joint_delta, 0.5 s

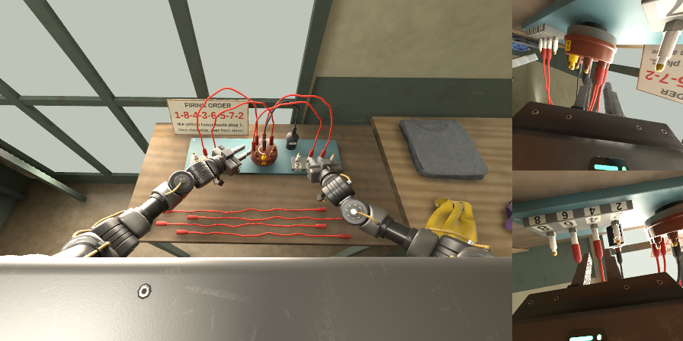R joints 15 33 -59 93 26 -35 40, 569 -232 112, 86 10 -50, -12 99 -2, 24. L joints 20 17 -43 73 -12 1 22, 603 42 132, 67 -69 -28, 72 70 2, 24. Torso joints 919. Base. Head 0 60. Camera 117 0 817, 50 0 -87, 0 -100 0

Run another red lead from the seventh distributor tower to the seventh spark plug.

R476523454582587415325500 L454591454669560321398500 B500500500
